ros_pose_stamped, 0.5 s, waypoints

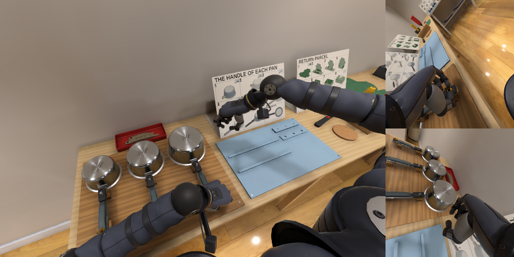R 473 -321 954, 1 0 -100, 65 76 0, 7, tips 17 31 107, 18 63 108, 7 44 74, -10 40 66, -22 39 59. L 274 -180 824, 14 -1 -99, 2 100 -1, 5, tips 17 -32 106, 18 -60 107, 7 -45 63, -10 -43 56, -22 -42 51. Base. Head -23 46. Camera 123 -30 1403, 64 -27 -72, -39 -92 0
right_pose: {position: {x: 0.4735, y: -0.3215, z: 0.9545}, orientation: {x: 0.346, y: 0.938, z: 0.001, w: 0.003}}
right_gripper: {position: 0.0072}
right_thumb: {thumb_x: 0.0174, thumb_y: 0.0309, thumb_z: 0.1067}
right_index: {index_x: 0.0177, index_y: 0.0627, index_z: 0.1078}
right_middle: {middle_x: 0.0067, middle_y: 0.0435, middle_z: 0.0739}
right_ring: {ring_x: -0.0101, ring_y: 0.0399, ring_z: 0.0656}
right_little: {little_x: -0.0217, little_y: 0.0394, little_z: 0.0592}
left_pose: {position: {x: 0.2740, y: -0.1799, z: 0.8245}, orientation: {x: 0.008, y: 0.997, z: -0.004, w: 0.072}}
left_gripper: {position: 0.0051}
left_thumb: {thumb_x: 0.0166, thumb_y: -0.0322, thumb_z: 0.1059}
left_index: {index_x: 0.0182, index_y: -0.0601, index_z: 0.1068}
left_middle: {middle_x: 0.0066, middle_y: -0.0447, middle_z: 0.0628}
left_ring: {ring_x: -0.0100, ring_y: -0.0429, ring_z: 0.0560}
left_little: {little_x: -0.0217, little_y: -0.0420, little_z: 0.0510}
base: {forward: 0.0000, left: 0.0000, turn_left: 0.000}
head: {pan: -0.400, tilt: 0.799}

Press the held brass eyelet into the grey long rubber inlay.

right_pose: {position: {x: 0.4744, y: -0.3229, z: 0.9540}, orientation: {x: 0.346, y: 0.938, z: 0.002, w: 0.003}}
right_gripper: {position: 0.0073}
right_index: {index_x: 0.0172, index_y: 0.0626, index_z: 0.1083}
right_middle: {middle_x: 0.0067, middle_y: 0.0435, middle_z: 0.0740}
right_ring: {ring_x: -0.0102, ring_y: 0.0399, ring_z: 0.0658}
right_little: {little_x: -0.0214, little_y: 0.0394, little_z: 0.0590}
left_pose: {position: {x: 0.2741, y: -0.1798, z: 0.8228}, orientation: {x: 0.009, y: 0.998, z: 0.003, w: 0.069}}
left_gripper: {position: 0.0117}
left_thumb: {thumb_x: 0.0166, thumb_y: -0.0269, thumb_z: 0.1071}
left_index: {index_x: 0.0183, index_y: -0.0639, index_z: 0.1070}
left_middle: {middle_x: 0.0066, middle_y: -0.0447, middle_z: 0.0627}
left_ring: {ring_x: -0.0103, ring_y: -0.0425, ring_z: 0.0563}
left_little: {little_x: -0.0213, little_y: -0.0417, little_z: 0.0512}
head: {pan: -0.402, tilt: 0.798}
